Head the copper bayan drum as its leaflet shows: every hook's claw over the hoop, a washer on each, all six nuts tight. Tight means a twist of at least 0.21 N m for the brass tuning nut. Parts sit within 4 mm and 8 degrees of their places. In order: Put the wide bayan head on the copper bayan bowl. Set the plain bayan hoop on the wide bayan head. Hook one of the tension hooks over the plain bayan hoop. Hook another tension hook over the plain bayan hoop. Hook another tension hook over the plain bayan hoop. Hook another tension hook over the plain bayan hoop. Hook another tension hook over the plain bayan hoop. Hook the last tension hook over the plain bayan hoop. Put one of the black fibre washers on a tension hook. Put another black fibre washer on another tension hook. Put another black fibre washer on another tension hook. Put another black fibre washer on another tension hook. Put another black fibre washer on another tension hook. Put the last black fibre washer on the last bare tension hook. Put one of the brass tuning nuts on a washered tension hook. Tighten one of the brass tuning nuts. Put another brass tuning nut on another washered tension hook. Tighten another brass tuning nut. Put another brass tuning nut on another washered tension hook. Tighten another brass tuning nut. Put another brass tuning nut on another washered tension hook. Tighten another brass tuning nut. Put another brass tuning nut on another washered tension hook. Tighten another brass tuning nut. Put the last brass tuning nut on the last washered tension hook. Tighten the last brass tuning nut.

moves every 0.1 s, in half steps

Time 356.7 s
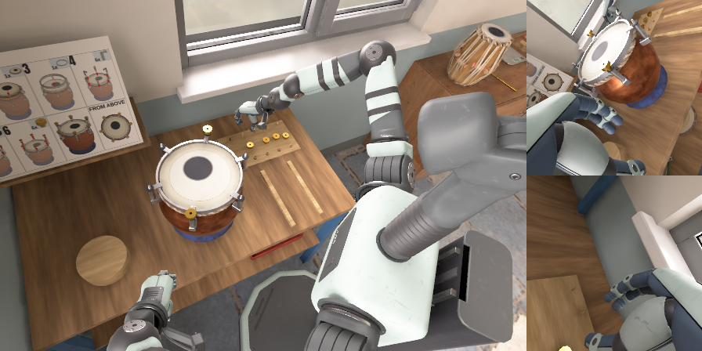C556 R514711437500600500415500552038t513514604i520565605m505565605r492534555e589617417 L474671281502600500509500400043t513488605i520433605m505433605r492466555e506625198

R544592540501468502500
R538582536501474502500
R528572528500480500500
R517564516500488500500
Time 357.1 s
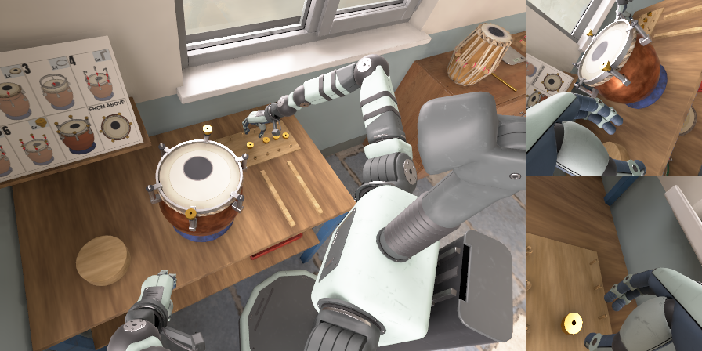C556 R522730445500600499406500534038t513514604i520565605m505565605r492534555e591630422 L474671282502600500509500400043t513488605i520433605m505433605r492466555e506625198

R508552506500494500500
R504540499
R501524498
R501508498501500502500
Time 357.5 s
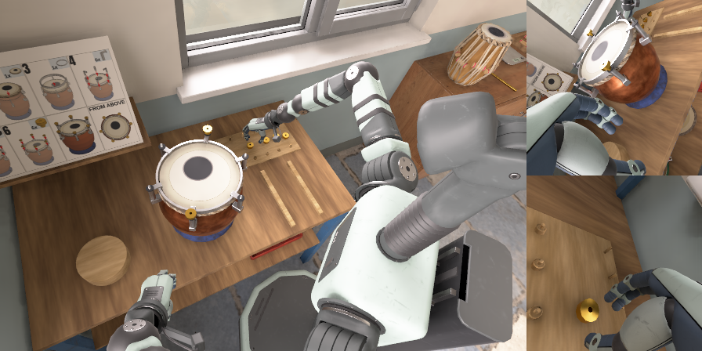C556 R523739446501600499405501531038t513514604i520565605m505565605r492534555e587636422 L474671282502600500509500400043t513488605i520433605m505433605r492466555e506625198

R502500499
hold
hold
R495504495500504500500
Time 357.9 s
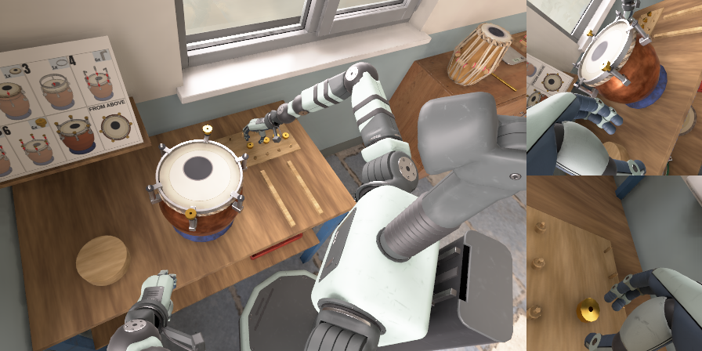C556 R523740446500600499405500531038t513514604i520565605m505565605r492534555e587636422 L474671281502600500509500400043t513488605i520433605m505433605r492466555e506625198

R488512493502508499500
R487520491502508499500
R488522493500506500500
R495522495500504500500
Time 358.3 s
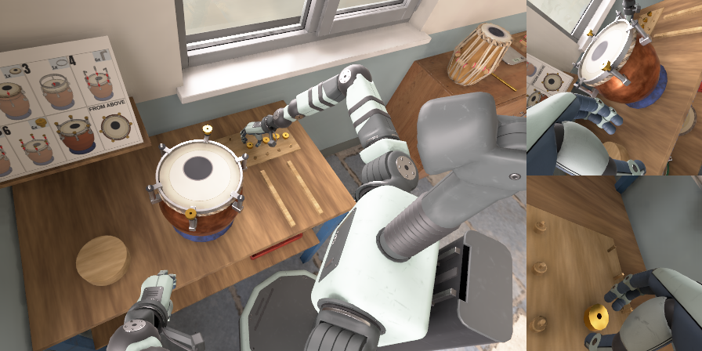C556 R520744445500600500407500536038t513514604i520565605m505565605r492534555e583639422 L474671281502600500509500400043t513488605i520433605m505433605r492466555e506625198

R499516498
hold
R502500499
Rt500502500i500498500m500499500
Rt500505500i500495500m500496500
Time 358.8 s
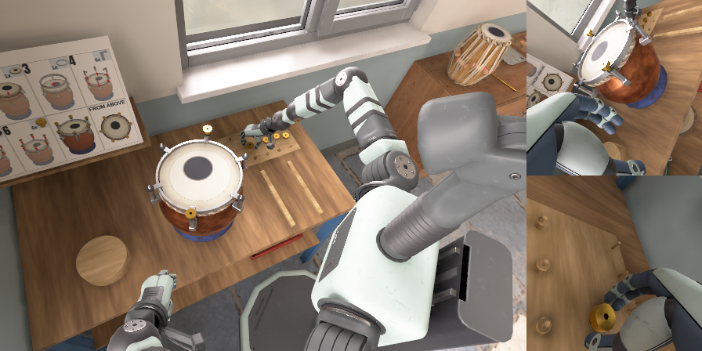C556 R520746445500600500407500537038t513515604i520564605m505565605r492534555e582640422 L474671281502600500509500400043t513488605i520433605m505433605r492466555e506625198

hold
Rt500504500i500495500m500496500
Rt500504500i500495500m500496500
Rt500504500i500495500m500496500
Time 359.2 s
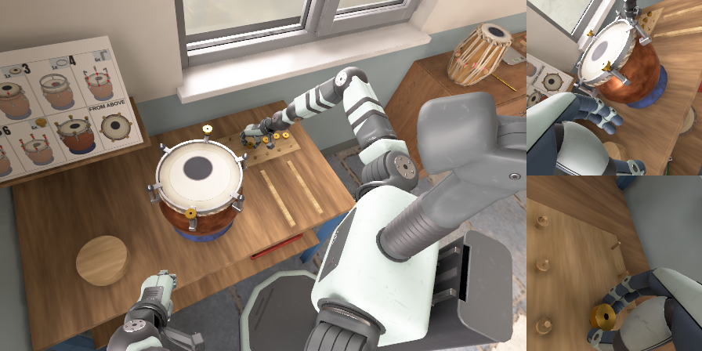C556 R520746445500600500407500537027t513519604i520558605m505560605r492534555e582640422 L474671281502600500509500400043t513488605i520433605m505433605r492467555e506625198

Rt500504500i500495500m500496500
Rt500499500i500499500m500496501
Rm500496501
Rm500495501
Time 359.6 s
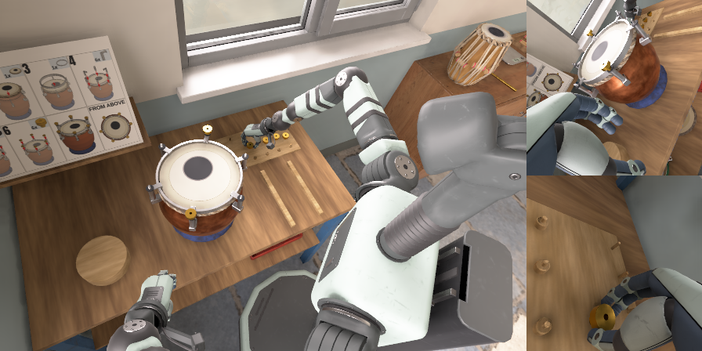C556 R520746445500600500407500537024t513519605i520556606m505555606r492534555e582640422 L474671281502600500509500400043t513488605i520433605m505433605r492466555e506625198

Rm500494500
Rt500507498i499496499m500498498
Rt501513498i499494499m500498498r500500498
Rt500510498i499496499
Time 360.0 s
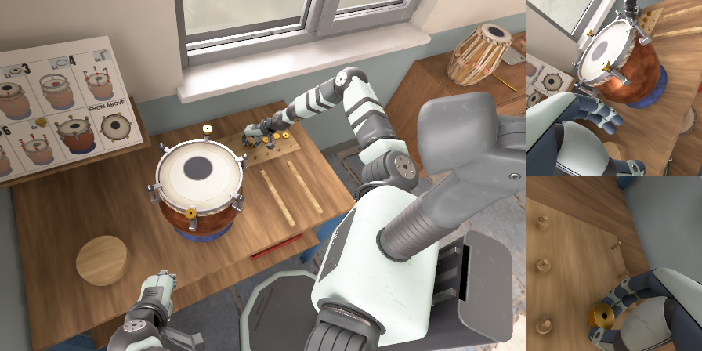C556 R520746445500600500407500537020t513522604i520555605m505553605r492534554e582640422 L474671281502600500509500400043t513488605i520433605m505433605r492466555e506625198

Rt501510498i499495499m500497499r500500497
Rt501510497i499494498m500496498
Rt501511497i499493498r500500498
Rr500500498
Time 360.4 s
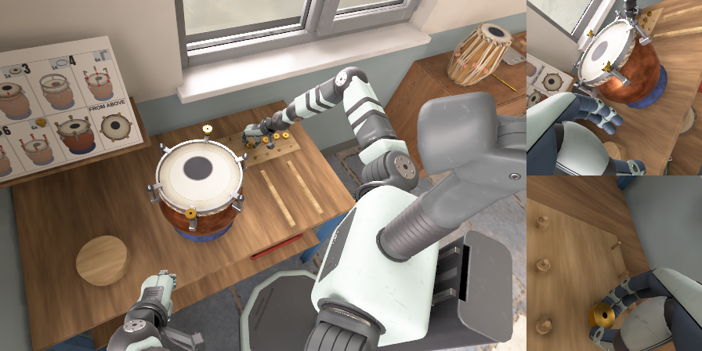C556 R520746445500600500407500537019t513522604i520555605m506553605r492534552e582640422 L474671281502600500509500400043t513488605i520433605m505433605r492466555e506625198

Rr500500498
R501496498r500500498
R501482498
R501466498r500500498
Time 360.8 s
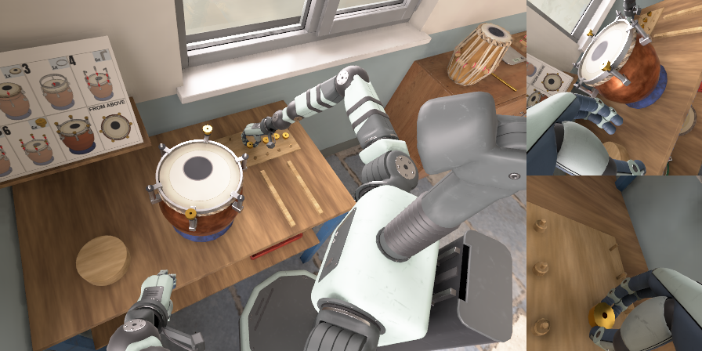C556 R520744445500600500407500537019t513522604i520555605m506553605r492534550e582639422 L474671282502600500509500400043t513488605i520433605m505433605r492466555e506625198

R499452496e523472500
R496442493500496500500
R493434487500492500500r500501499
R487428483500488500500
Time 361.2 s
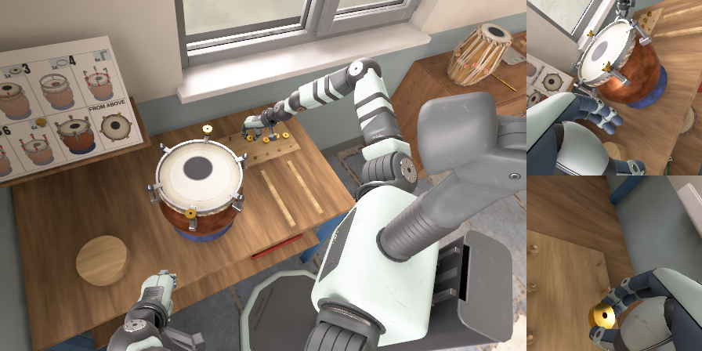C556 R519731443500600500406500533019t513522604i520555605m506553605r492534548e588632422 L474671282502600500509500400043t513488605i520433605m505433605r492466555e506625198

R481416474500484500500
R477398467500478500500
R473384461500476500500t501511497i499493498r500501499
R471376460500474500500t501513497i499492498m499495499
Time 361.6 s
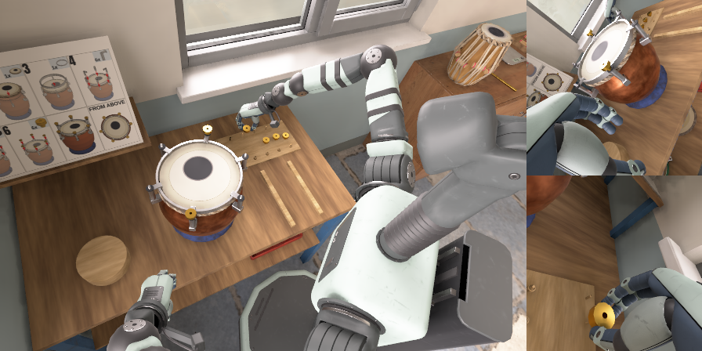C556 R513709436500600500402500517019t513522604i520555605m506553605r492535547e592619419 L474671282502600500509500400043t513488605i520433605m505433605r492466555e506625198

R471374458499474498500t501515496i499491497m499494498e503438472
R468376457499474498500i499490497r499501500e501442471
R463382452500472500500t502516495i499489497m500493497e490446468
R456388443500470500500e479450466
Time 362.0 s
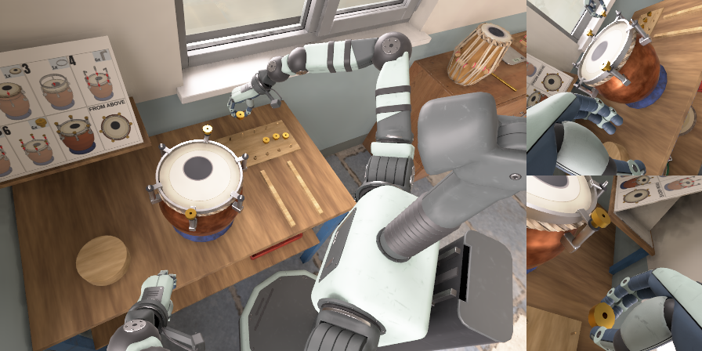C556 R505683426500600500400500496018t512523604i520555605m505552605r491536547e592606412 L474671281502600500509500400043t513488605i520433605m505433605r492466555e506625198

R446404427500470500500
R434424414500468500500
R425450404500468500500
R420472399500470500500
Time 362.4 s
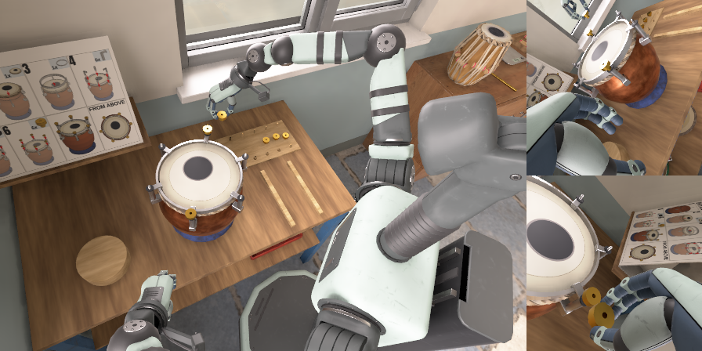C556 R490668407500600500404500473018t512523604i521555605m505552605r491536547e582598404 L474671281502600500509500400043t513488605i520433605m505433605r492466555e506625198

R418490397500472500500
R417500395500474500500
R419504395498474501500
R420506397499474502500
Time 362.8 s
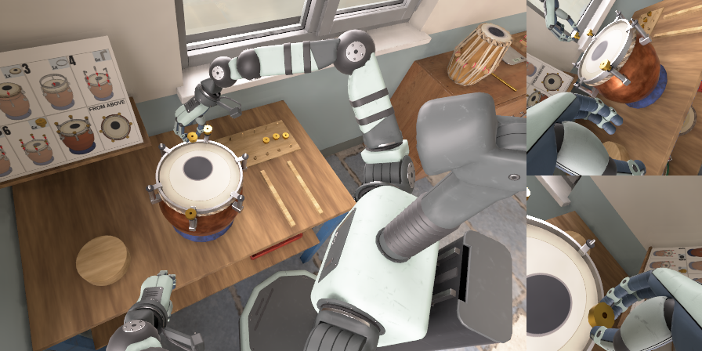C556 R471668384501600500411501454018t512523604i521555605m505552605r491536547e563598395 L474671281502600500509500400043t513488605i520433605m505433605r492466555e506625198

R422506400501474502500
R425504404500476500500
R434502414498478501500
R444504426499482502500
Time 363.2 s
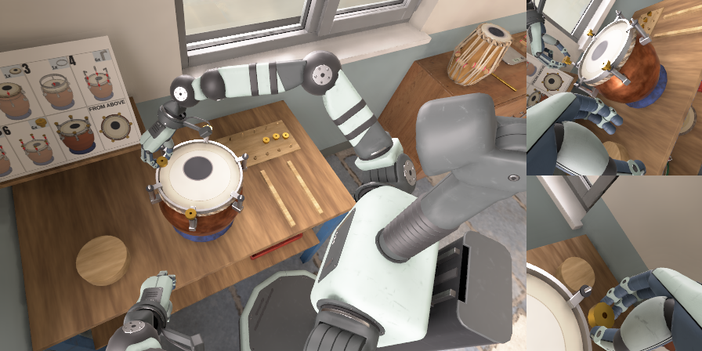C556 R455670364501600500421501439018t512523604i521555605m505552605r491536547e545604384 L474671281502600500509500400043t513488605i520433605m505433605r492466555e506625198

R456506441501486502500
R465508451501488502500
R477514469498492501500
R488518485498496501500
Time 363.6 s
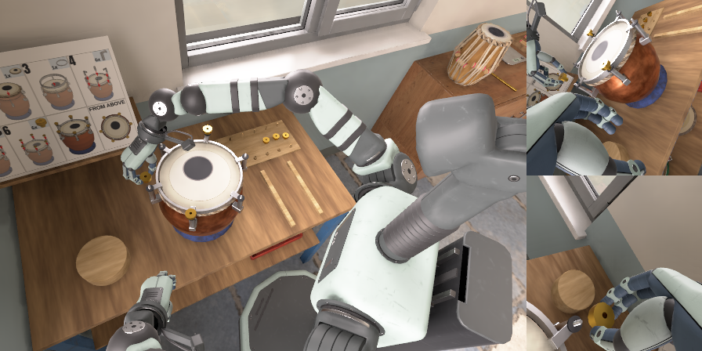C556 R447673354501600500426500433018t512523604i521555605m505552605r491536547e536611376 L474671281502600501509500400043t513488605i520433605m505433605r492466555e506625198

R497512495501498502500
Rt503516495i498489496m500494498
hold
hold
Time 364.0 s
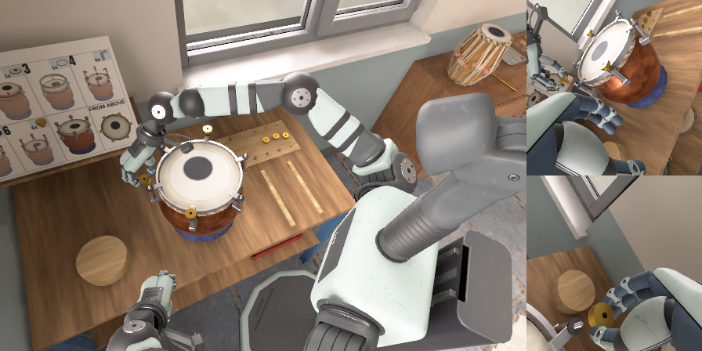C556 R447674354500600500426500433018t513522604i521555605m505552605r491536547e536612375 L474671281502600500509500400043t513488605i520433605m505433605r492466555e506625198

Rt502514496i498490497m500496498
Rt502512497i498491497m500497499
R505498503
R505498503
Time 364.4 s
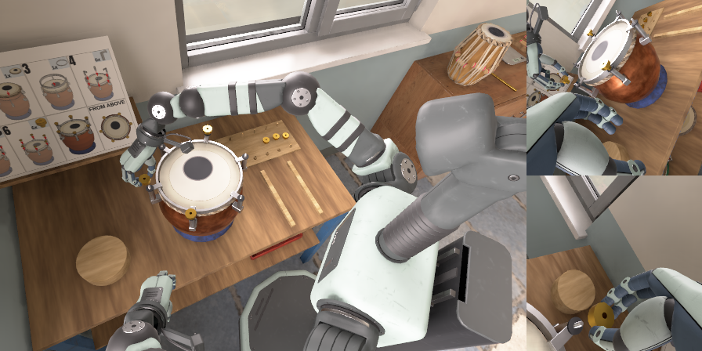C556 R447674354500600500426500433019t513522604i520555605m506552605r491536547e536612375 L474671281502600500509500400043t513488605i520433605m505433605r492466555e506625198

Ri499491498
hold
hold
R505500503
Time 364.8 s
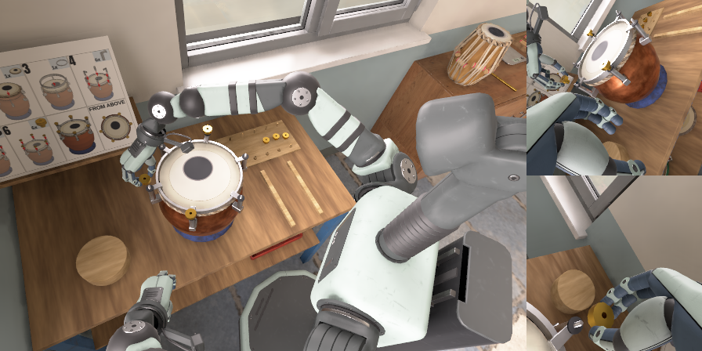C556 R447674354500600500426500433019t513522604i521555606m506552605r491536547e536612375 L474671281502600500509500400043t513488605i520433605m505433605r492466555e506625198

R509504502498500499500
R511506503496500499500
R513506503494500500500
R513506503496500499500
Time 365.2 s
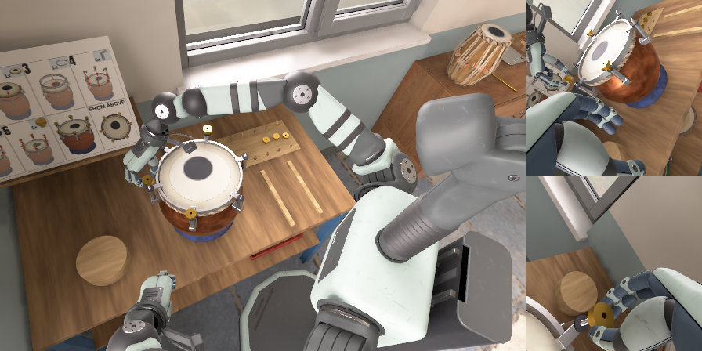C556 R449675355501600497426499433019t513522604i521555606m506552605r491536547e536613377 L474671281502600500509500400043t513488605i520433605m505433605r492466555e506625198

R509506502498500499500
R502504501498500499500
R500504500
R500506500
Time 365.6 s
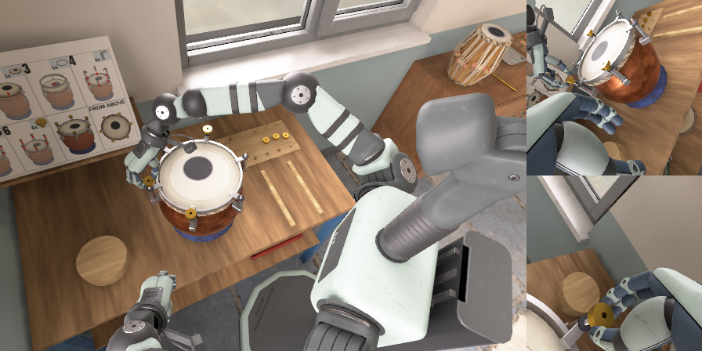C556 R449677355502600496426499433019t513522604i521555606m506552605r491536547e536614378 L474671281502600500509500400043t513488605i520433605m505433605r492466555e506625198

R500504500
R500502500
hold
R501502502
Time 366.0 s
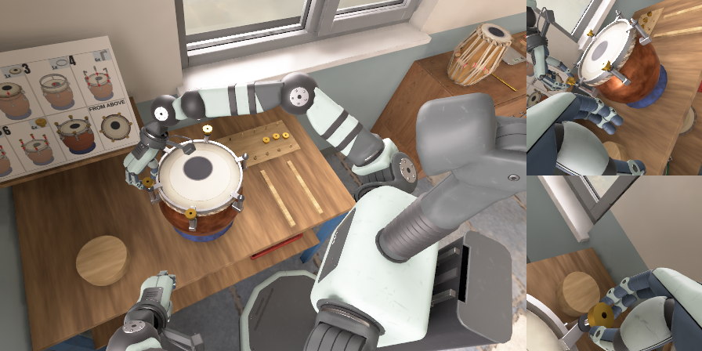C556 R448678355502600496426499433019t513522604i521555606m506552605r491536547e535615378 L474671281502600500509500400043t513488605i520433605m505433605r492466555e506625198

R501502502
R502504501
R504506501
R504508501
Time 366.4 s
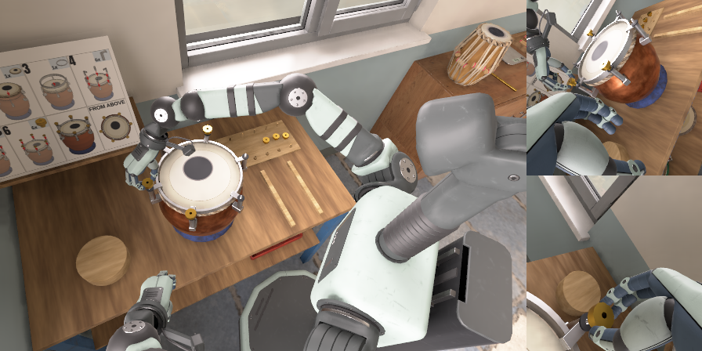C556 R448679355502600496426499433019t513522604i521555606m506552605r491536547e535615378 L474671281502600500509500400043t513488605i520433605m505433605r492467555e506625198

R504504501
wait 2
Rt501507499i499495499m500499500
Rt500501500i500499500m500499500
Rt500499500i500501500m500501500
hold
R504500501t500499500i500501500m500501500
Ri500501500m500502500
Rt500495500i500505500m500505500
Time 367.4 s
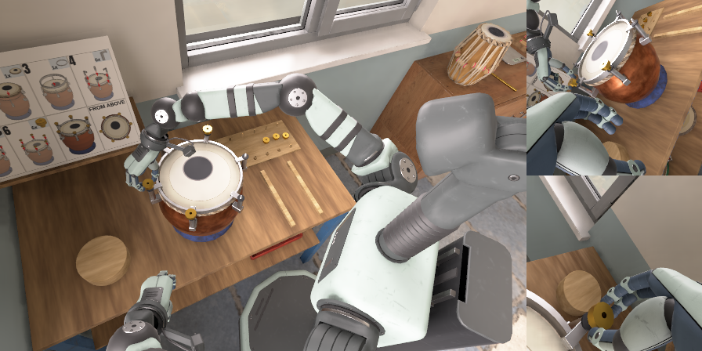C556 R448680355502600496426498433023t513520605i521557606m506554606r491536547e535616378 L474671281502600500509500400043t513488605i520433605m505433605r492466555e506625198

Rm500507500r500499504
Rt500497500i499504500
Rt499500500i499501500r500499504
Rr501499504
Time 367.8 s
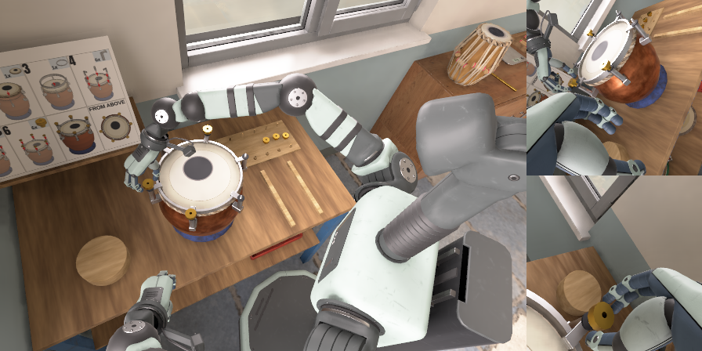C556 R448680355502600496426499433032t513516604i520562606m506561606r491535551e535616378 L474671281502600500509500400043t513488605i520433605m505433605r492466555e506625198

Rr501499504
R508498490502500501500t500501500
R517500469507500502500r500499502
R526500466507500502500t500504500i500496500m500497500
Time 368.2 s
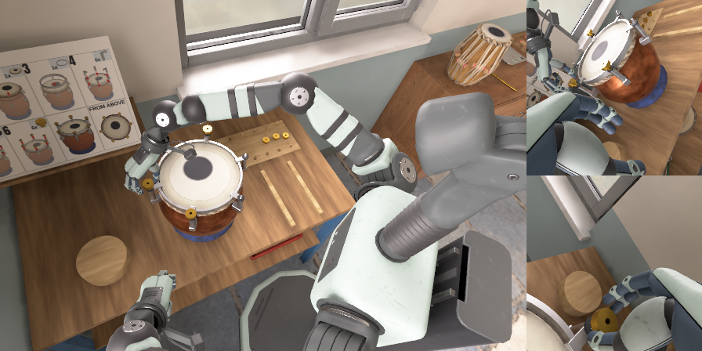C556 R449680352501600498426500433032t512517605i520561606m506561606r492534555e536613377 L474671281502600500509500400043t513488605i520433605m505433605r492466555e506625198

R537498490i500496499m500498499e519480516
R522498527t501508499i499494499m500495499r500500499
R477500564t500501500i500499500m500499500r500500501
R449502559
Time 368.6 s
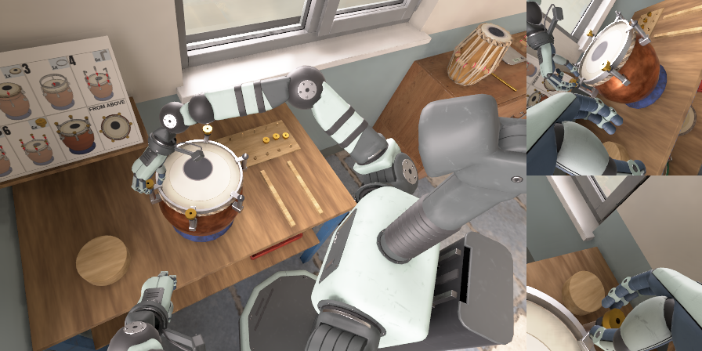C556 R451679354500600499427499432026t513523604i520558606m507564607r492534555e537613379 L474671281502600501509500400043t513488605i520433605m505433605r492466555e506625198

R452504523m498492499r500500501
R484502477t500499500i498494499m499497499
R529496445i499498499m500499500
R555492451
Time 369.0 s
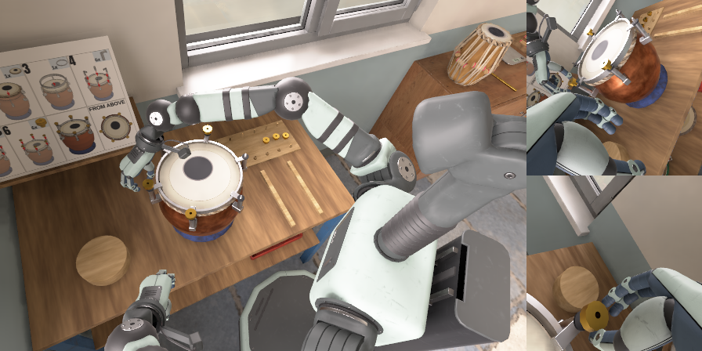C556 R446681353501600500426500433027t508518604i520557605m505557605r492534556e535615376 L473671282502600500509500400043t513488605i520433605m505433605r492466555e506625198

R559496479
R526498522t504505500
R474500560t501502500
R445502560
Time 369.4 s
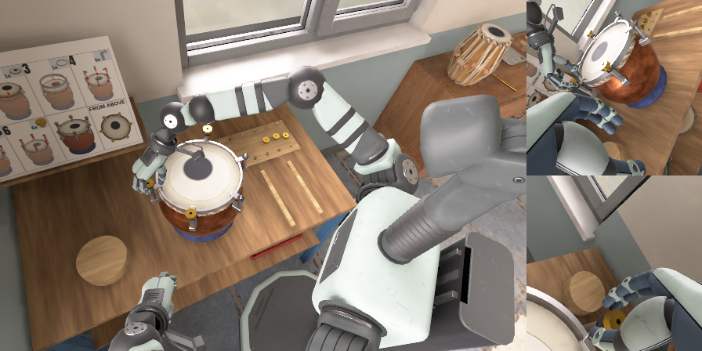C556 R451679354500600499427500432027t513521605i520558605m507564607r492534556e537613379 L475671281502600501509501400043t513488605i520433605m505433605r492466555e506625198

R451506525m498493498
R484502479
R531496444i500499500
R557492448
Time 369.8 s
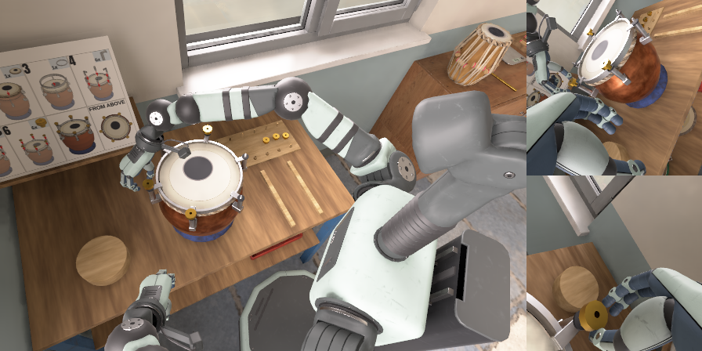C556 R446681354500600500426500433026t508519605i519557605m505557605r492534556e534615376 L473671282502600500509500400043t513488605i520433605m505433605r492466555e506625198

R558496477
R524498523
R475502562t501501500
R445504560m500499500
